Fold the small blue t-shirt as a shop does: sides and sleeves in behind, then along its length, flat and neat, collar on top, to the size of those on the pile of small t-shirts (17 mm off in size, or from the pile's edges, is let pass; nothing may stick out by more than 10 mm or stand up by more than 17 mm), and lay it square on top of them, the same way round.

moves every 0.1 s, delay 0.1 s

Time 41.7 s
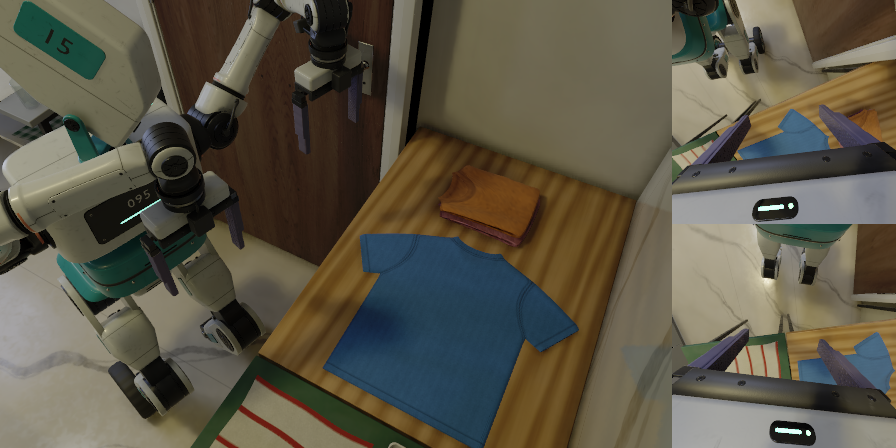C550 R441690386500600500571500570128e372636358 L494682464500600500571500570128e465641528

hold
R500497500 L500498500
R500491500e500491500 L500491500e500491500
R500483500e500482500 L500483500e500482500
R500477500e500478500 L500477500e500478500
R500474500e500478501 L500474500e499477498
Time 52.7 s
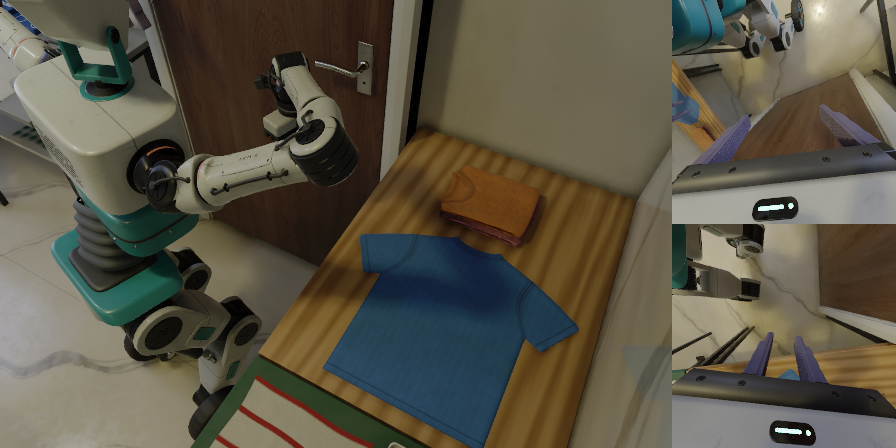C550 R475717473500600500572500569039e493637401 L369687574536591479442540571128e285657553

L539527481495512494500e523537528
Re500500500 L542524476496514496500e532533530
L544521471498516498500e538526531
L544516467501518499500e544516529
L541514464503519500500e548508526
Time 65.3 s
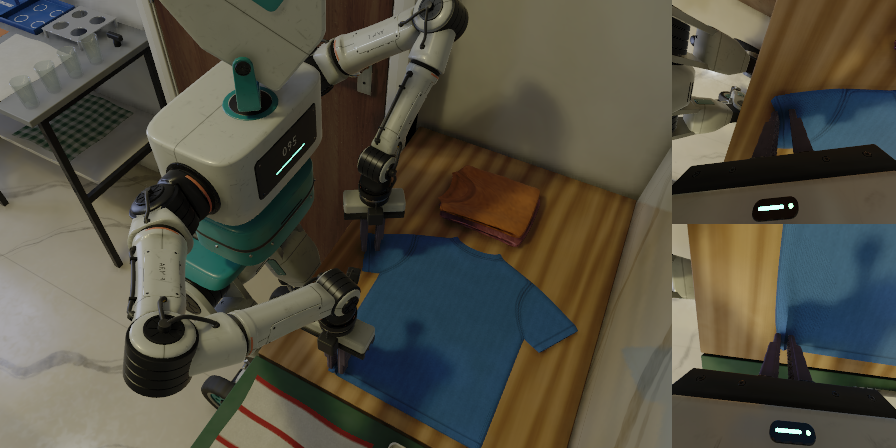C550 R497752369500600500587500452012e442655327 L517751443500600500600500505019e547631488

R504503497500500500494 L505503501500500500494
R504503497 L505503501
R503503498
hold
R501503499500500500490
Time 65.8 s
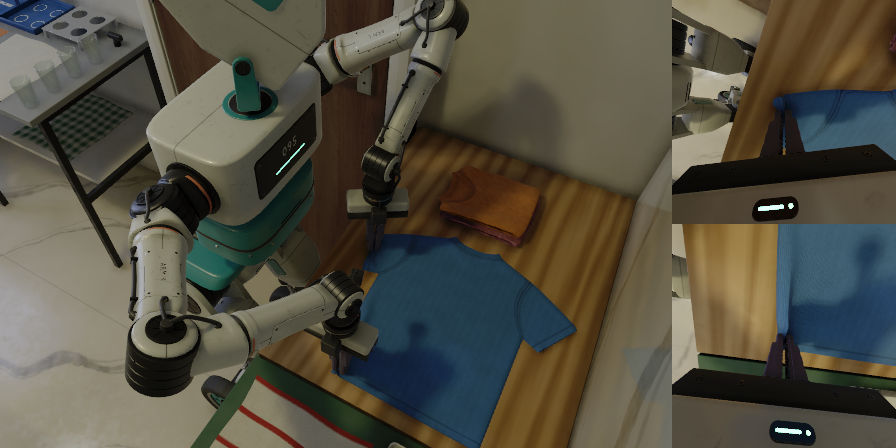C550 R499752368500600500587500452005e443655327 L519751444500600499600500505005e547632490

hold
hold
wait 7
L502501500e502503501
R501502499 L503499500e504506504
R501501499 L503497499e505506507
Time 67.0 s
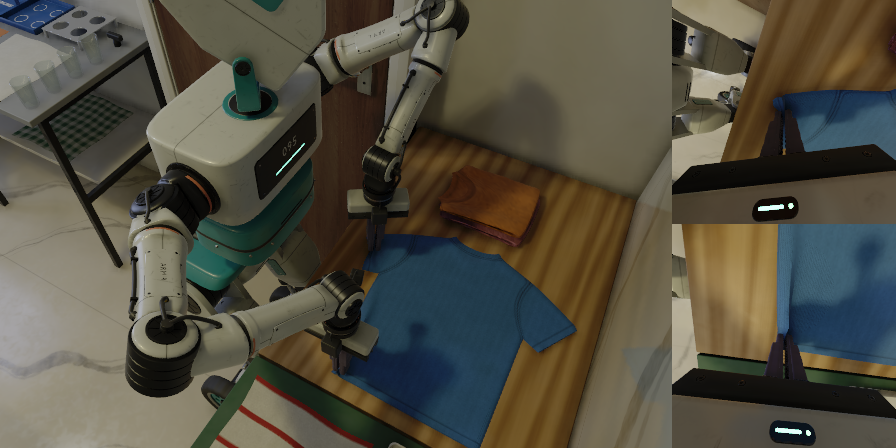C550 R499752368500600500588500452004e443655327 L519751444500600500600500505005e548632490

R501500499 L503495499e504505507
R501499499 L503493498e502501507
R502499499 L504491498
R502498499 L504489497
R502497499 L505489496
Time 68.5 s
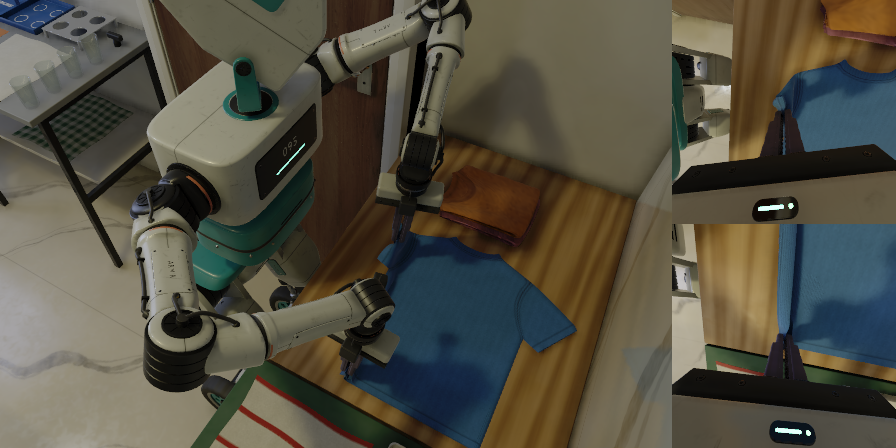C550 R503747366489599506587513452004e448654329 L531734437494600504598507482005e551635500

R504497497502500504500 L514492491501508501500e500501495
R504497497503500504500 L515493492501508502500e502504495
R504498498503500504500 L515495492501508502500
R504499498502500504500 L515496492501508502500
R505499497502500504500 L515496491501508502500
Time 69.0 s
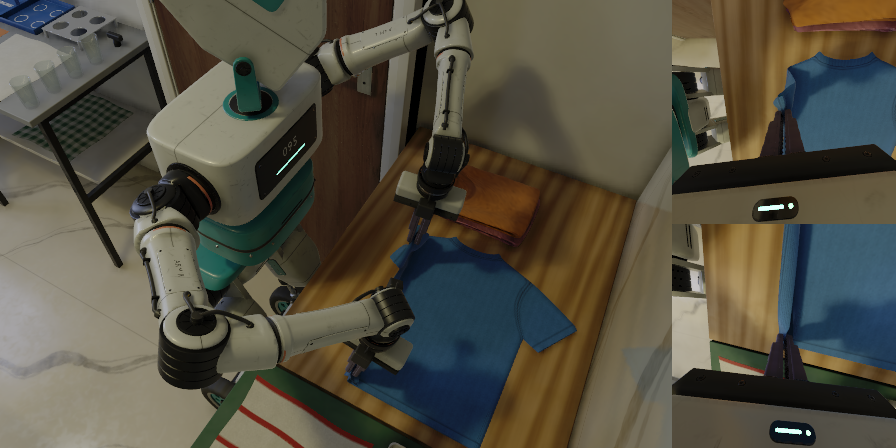C550 R505745364480597511585523453004e452655330 L540730432491599508593512466005e552637498

R505498497502500504500 L516498491501508502500
R504499498502500504500 L516500492501508501500
R504499498502500504500 L516500492501508501500
R505499498502500504500 L515501491501508502500
R504500498502500504500 L515503492501508502500e500507486
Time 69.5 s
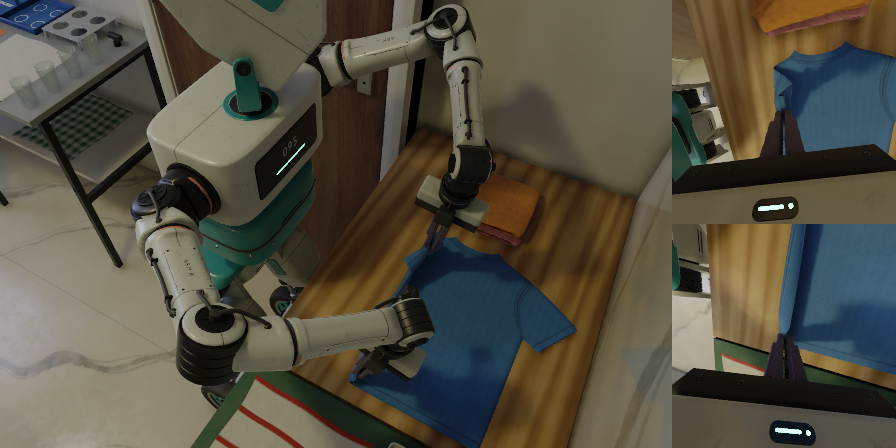C550 R508745363473595515583531454004e457657332 L549729427488599512586516452005e554642492

R504501498502500504500 L515504492501508501500e499506486
R504501497502500504500 L515505492501508501500e500508486
R505501498502500504500 L515506492501508502500
R504501498502500504500 L514508492501508502500
R504501498502500503500 L513509493501508502500
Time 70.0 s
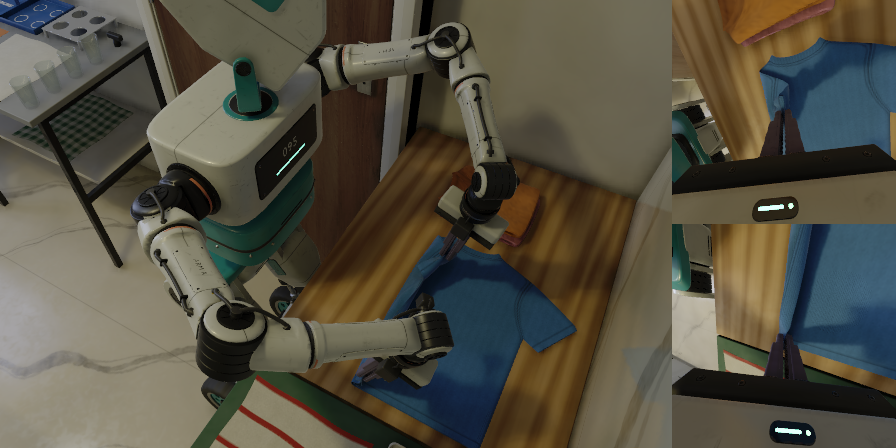C550 R510745362466592519580539455004e463659334 L557731423486598516577521440005e554647485

R504502498502500503500 L513509493501508501500
R503502498502500504500 L513511493501508501500
R503502498502500504500 L513512494501508502500
R504502498502500504500 L512512494501508502500
R503503498502500504500 L510512494501508501500
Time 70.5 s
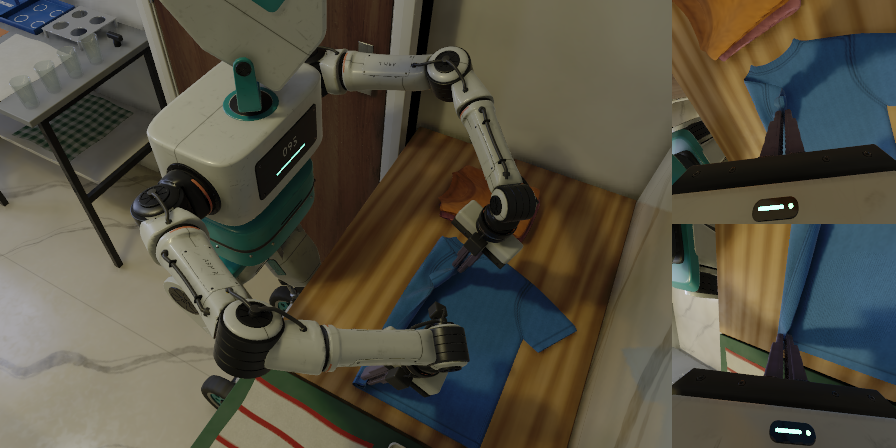C550 R512746360460589523577546457004e468663337 L564737419485597521566525429005e553655476

R502503498502500504500 L509513495501508501500
R502503499502500504500 L509513495501507502500
R503503499502500503500 L508512496501506501500
R502503499502500503500 L507511497501506501500
R501502499501500503500 L505510497501506501500
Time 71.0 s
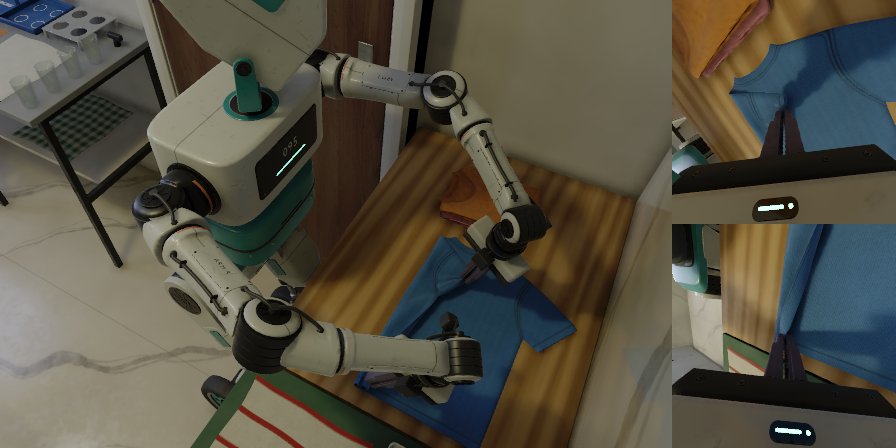C550 R514747360454584527574553459004e473667340 L569744417485596525555529422005e551663468

R501502499501500502500 L504509497500505501500
R501502499501500502500 L503508498500504500500
R501501500501500502500 L503506499500503500500
R500501500 L502505499500503500500
R500501500500500501500 L502504499500502500500
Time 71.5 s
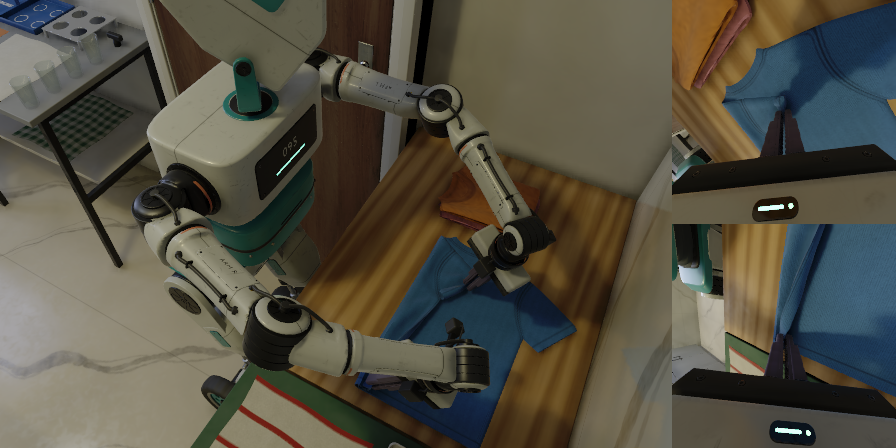C550 R514748359450582528572557460004e476670343 L570748416485595527548531418005e549668464

hold
hold
hold
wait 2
R501499499500500500518 L500500500500501501517
R501498499500500499500 L501499499
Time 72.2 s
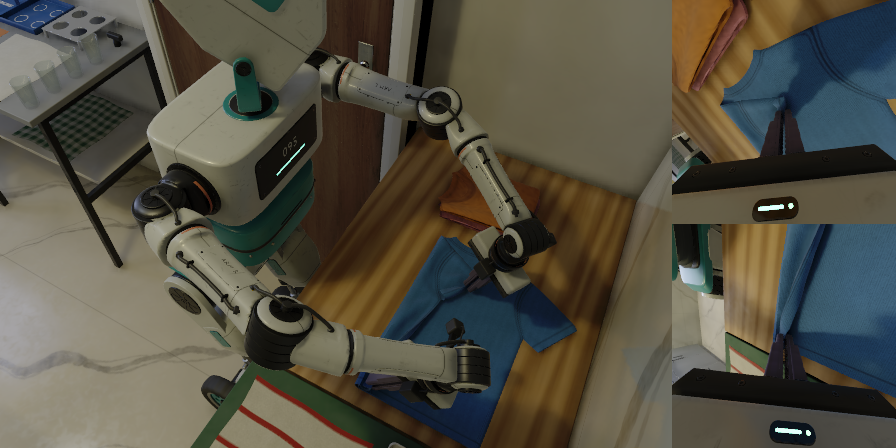C550 R514748359450582528571558460004e477670343 L571749415486595527547531417005e549669463

R501498499499499498500
R501498499 L500499499499500500500
R501498500499500499500 L500499499e499493501
R501499500499500498500 L501499498499500499500e499493500
R502499498498500497500 L501499497498500499500e502498503
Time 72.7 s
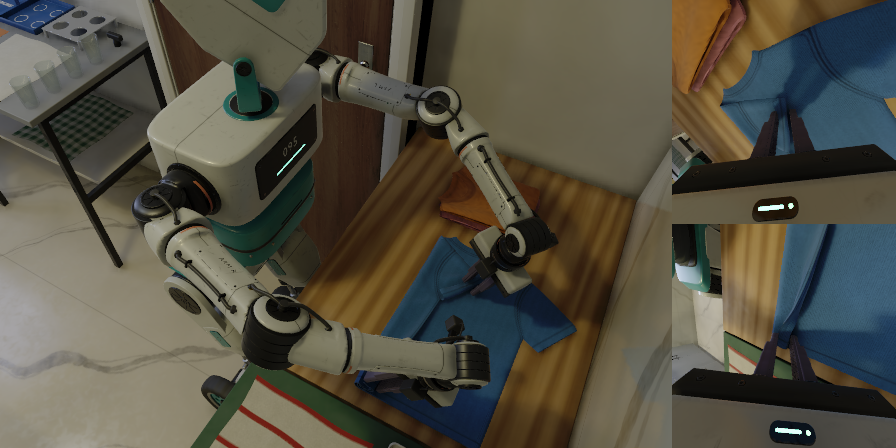C550 R515747359452584527573555459022e476669343 L571748415485595526546530416022e549668463

R505500498498500495500 L502500496497500499500
R505501498497500494500 L503501495496500498500
R505501497497500494500 L503500494496500498500
R505501497497500494500 L503500495496500498500
R505501497497500494500 L503501495496500498500
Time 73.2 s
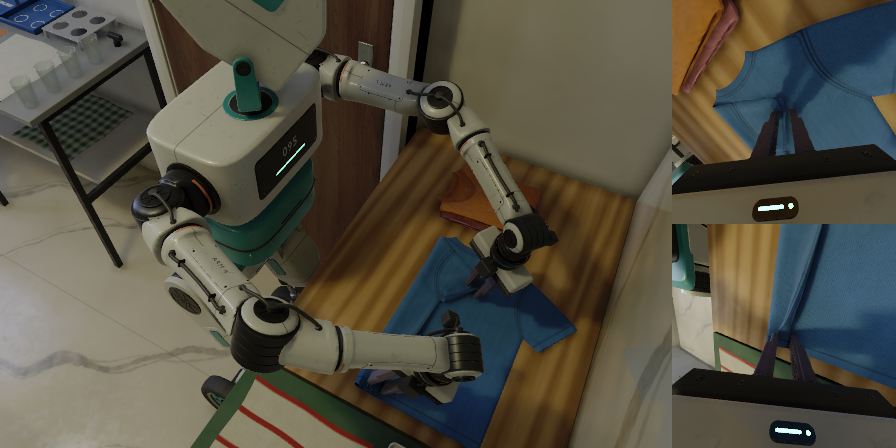C550 R517748358460589522578545457022e473666340 L572748412488597520547523415022e550666465

R505501498497500494500 L503500495496500498500
R505501497497500494500e494491497 L503500495497500498500
R504501497497500494500 L503501495497500498500
R504500497496500494500 L503501494496500498500
R505501497496500494500 L503500494496500498500
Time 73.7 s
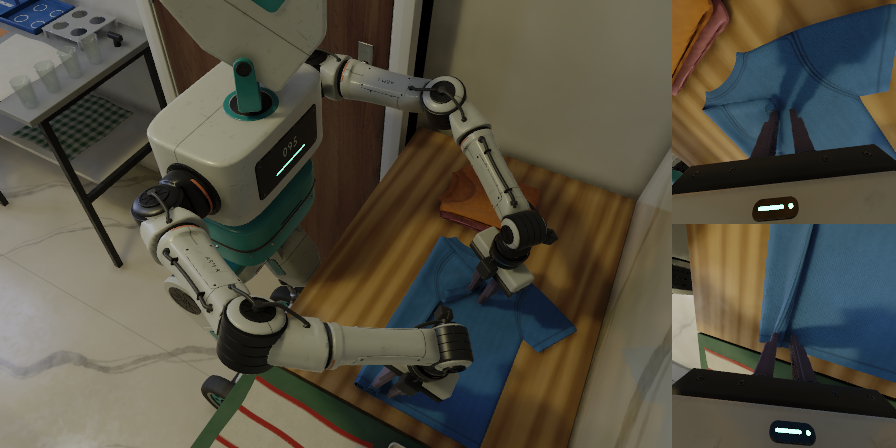C550 R520748356471594516583533455022e469662338 L574749409492599514547516413022e551665467

R505501497497500494500 L503501496497500498500
L502501497498500499500
hold
hold
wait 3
R502501499498501497500 L501500498499500499500
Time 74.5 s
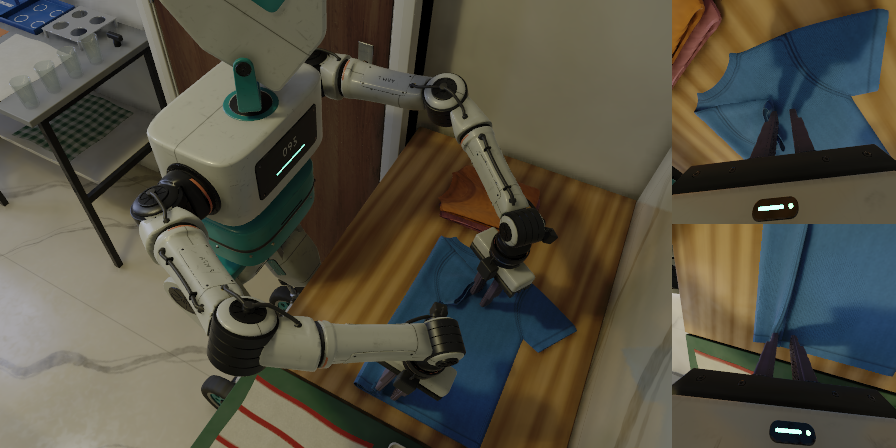C550 R521749355477596513585526454022e466660336 L575749408494599510548511413022e552665469

R504502498497501494500 L502501496497500498500
R504501498497500494500 L503501496497500498500
R504501499497500494500 L503501496497500498500
R504502498497500494500 L503501495497500498500
R504502498497500494500 L503501495497500498500
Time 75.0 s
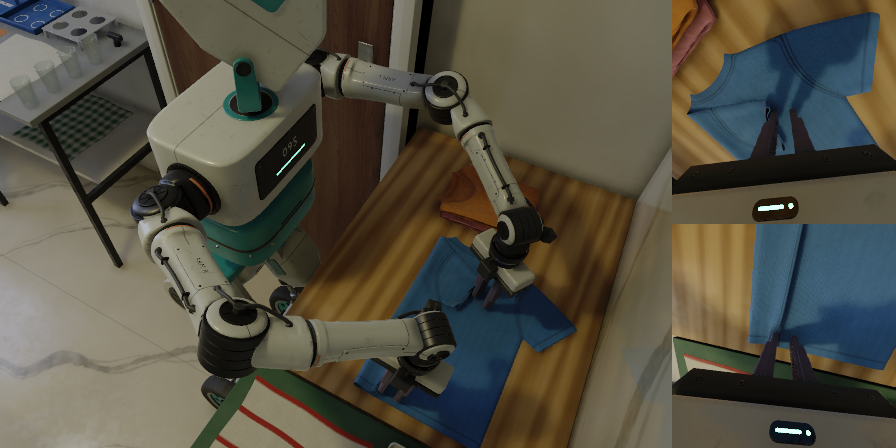C550 R523749354484598509586518452022e463658335 L576749406497600506548507412022e553664470

R505501498497500495500 L503500495
R506500497 L503500495498500499500
R506500497499500498500 L503501494498500499500
R505501497499500498500 L503501495498499499500e499498498
R505500497499500498500 L503500495498500499500
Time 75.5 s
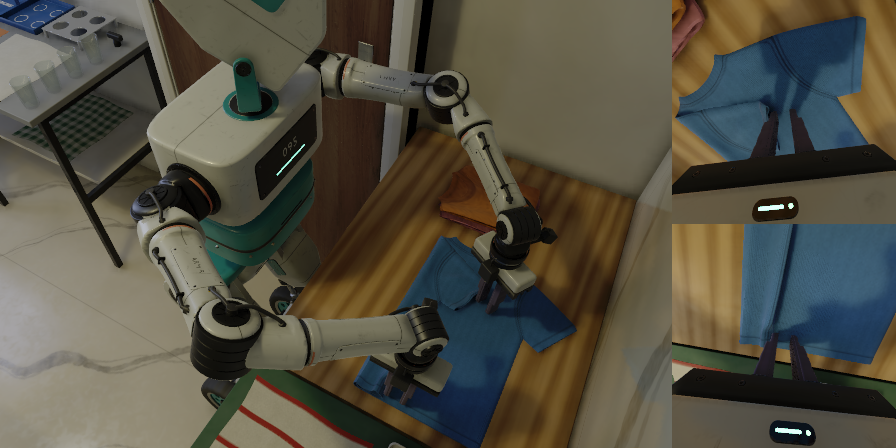C550 R526750353493600504587508451022e461658334 L578750403500600501548501412022e553665471

R506500497499500498500 L503499495498500499500
R506501497499500498500 L503500494
R505501497499500498500 L503500494499500499500
R505500496499500498500 L503500494498500499500
R506500496499500498500 L503500494498500499500
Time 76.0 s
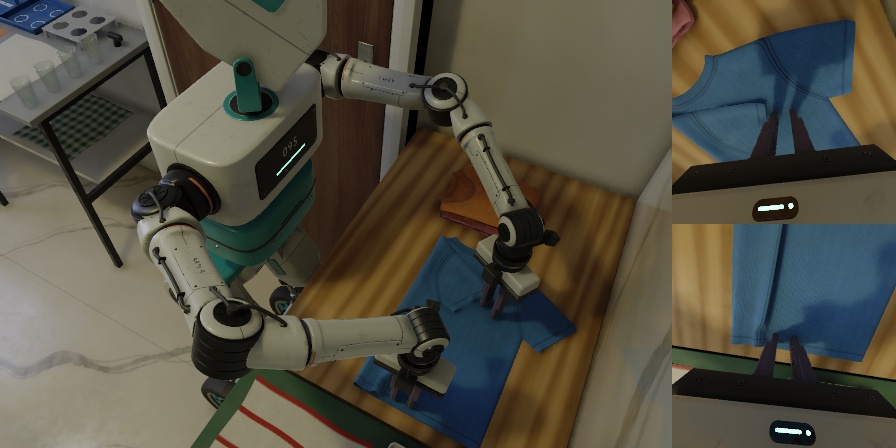C550 R528750351496600502587504451022e462658334 L579750400501600499548498413022e552665469

R506500497499500498500 L503501495498500499500
R505500498499500498500 L502501495
R503500499 L501500497499500499500
hold
hold
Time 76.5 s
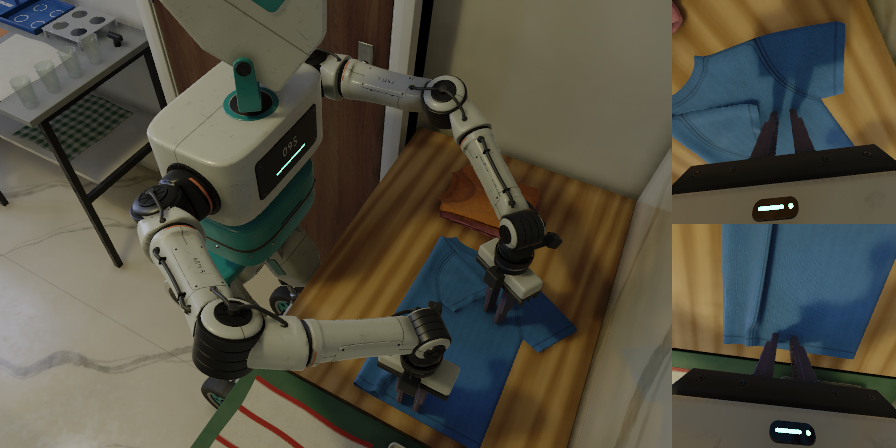C550 R531750350500600500587500451022e462658334 L580750397503600495548495413022e552665468

R500500500
R500500500500500500503
R500498500 L501499500
R500497500500500500506 L501498500
R499495500 L500497500500499501500
R497493500500500500509 L500497500500498501500
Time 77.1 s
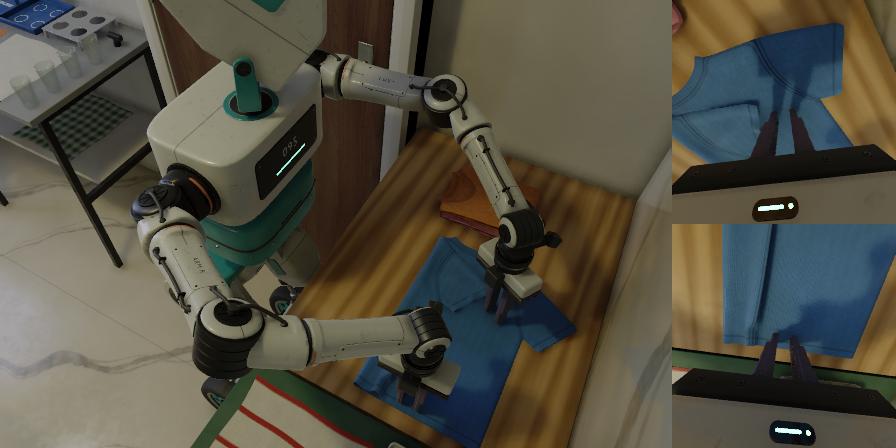C550 R531749350500600500587500451022e462658334 L581750397503600495548494413022e552665468

R495492501 L500497500500498500500
R493492503500500500503 L500496500500497500500
R492493504 L501495500500496500500
R492494504500500500503 L501495500500496500500
R490495504 L501494500500496500500
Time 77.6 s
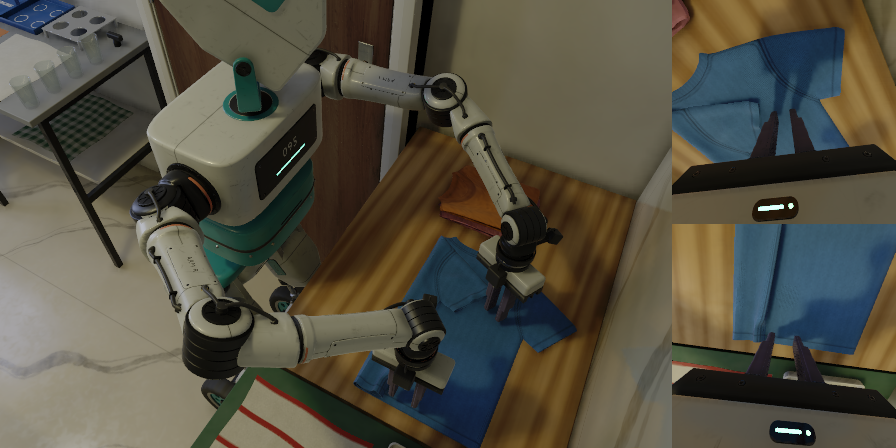C550 R528745351500600500587500451034e459655333 L581747397503600495553495415022e552664469

R489497504500500500503 L502494500499495500500
R490499504e494494499 L503494500499493500500
R490500505 L503494500499492501500
R490502505 L503494499498491501500
R490504504 L504494499498490500500e500494503
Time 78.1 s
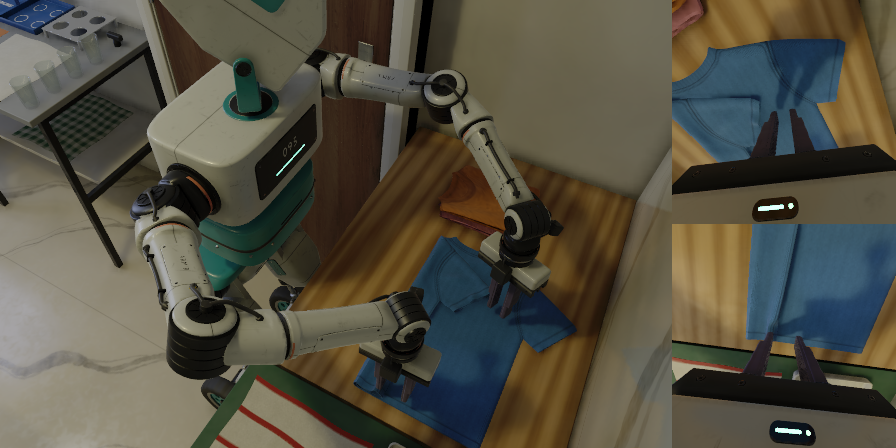C550 R523744353501600500587499451040e454653332 L582744397503600494562494422022e552663469

R492507504 L504494499498490500500e500493504
R493509503 L504494499497489500500e501493505
R495511502 L505494500497488500500
R497510501 L505495500497488500500
R499508501 L506495499496488500500
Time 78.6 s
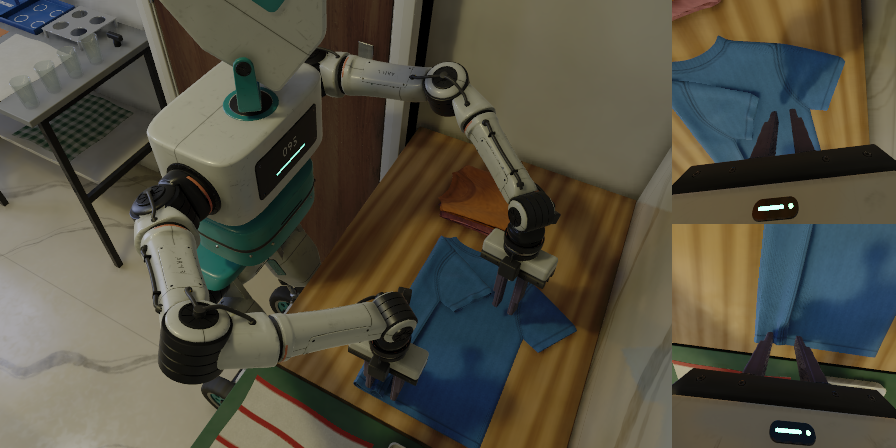C550 R519748355500600500587500451040e452654331 L584741397504599490577490437022e552660471

R500506501 L506495499496487499500
R501503500 L506496499496487499500
R502501499 L507496499496486500500
R503501498 L507496499496486500500
R505500497 L507497499496486500500
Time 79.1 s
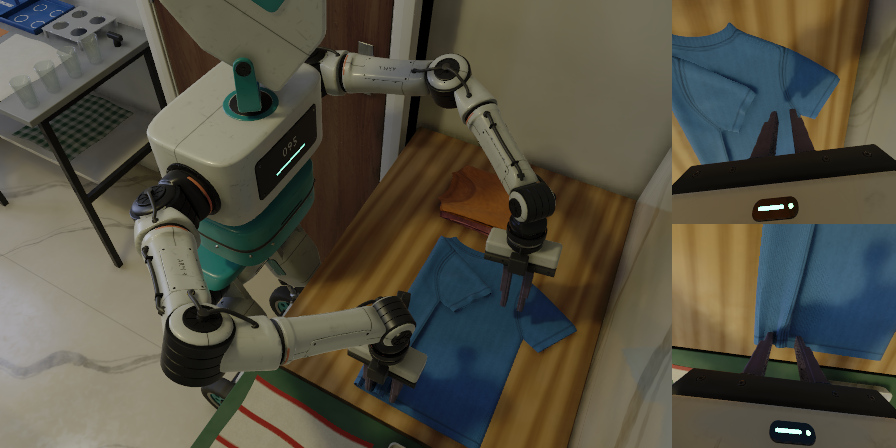C550 R519751355500600500587500451040e453655331 L588738396508598484590486459022e553658475

R506500497 L508497499495486499500
R506500497 L508497499495485499500e501494505
R507500496 L508497498495485500500e500494502
R507500496 L508498498495485500500e500495502
R507501496 L509498499495485499500
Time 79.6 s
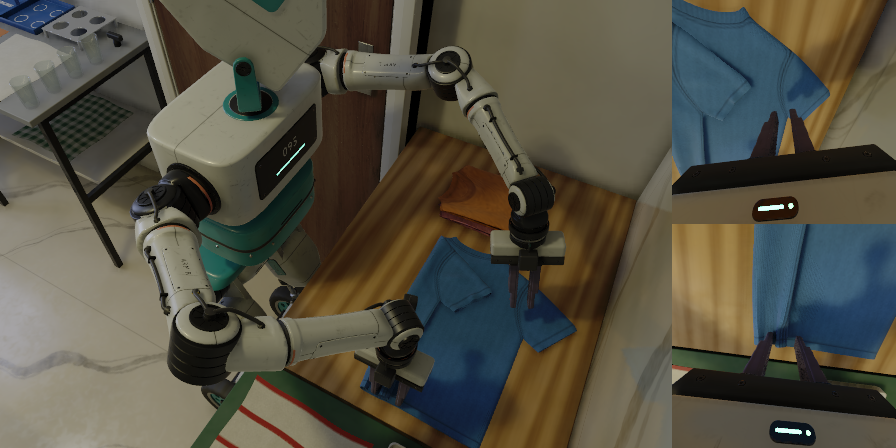C550 R521751354500600500587500451040e455656331 L592737396514597479597483484022e554655478

R507501496 L509498499495485499503
R507500496 L508499498495485499500
R507500496 L509500498495485499500
R507500496 L509499498495486500500
R507500496 L509499498494486500503
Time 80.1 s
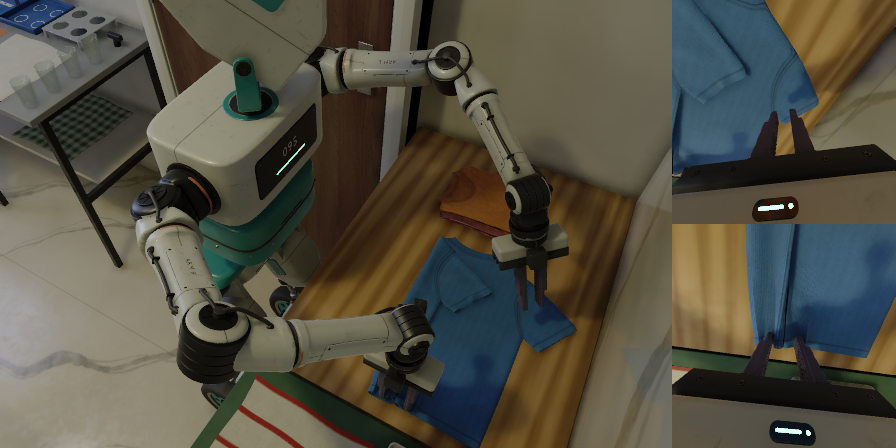C550 R526751351500600500587500451040e458657332 L597736395523594475597481518022e554653479

R507500496 L510500498494485499500
R507500497 L509500498495485499500
R507500496 L509500498495486499500e501503498
R507501496 L510500498495487499500
R506500497 L510502498495487500500
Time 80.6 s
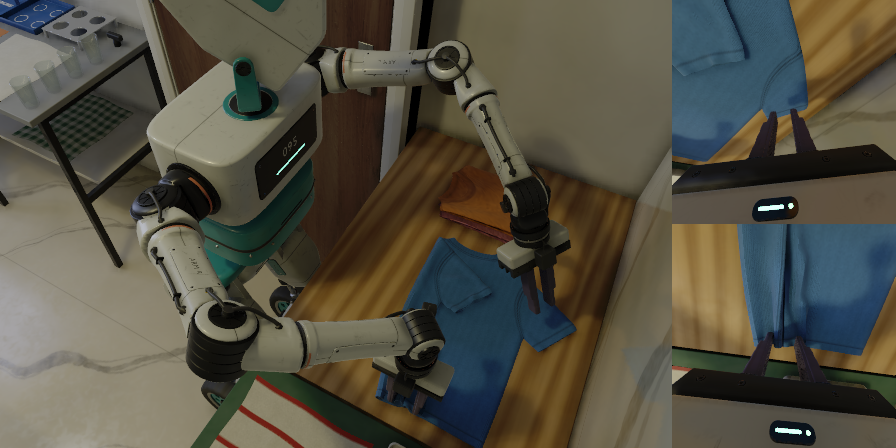C550 R529751349500600500587500451040e460658333 L602736393531591473587484546025e554653479

R505500497 L510502497495487500500e501507498
R504500497 L510502498495487499500e501507498
R503500498499500500490 L510502498495488499500
R503497499499500500490 L510501497495489500500
R504494498500500500490 L509502497495489500500
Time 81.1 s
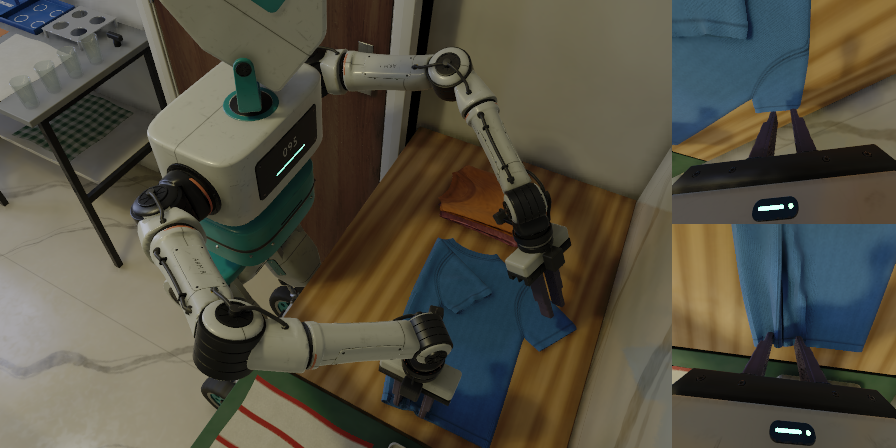C550 R532751348500600500587500451040e462658334 L608737392539588473573489567025e554656477

R506490497 L509503497496490500500
R508487496500500500490 L509503498496491499500
R510487494500500500492 L509503498496492499500
R511488493 L508502498496493500500
R513490493 L507502497497494500500e501509497
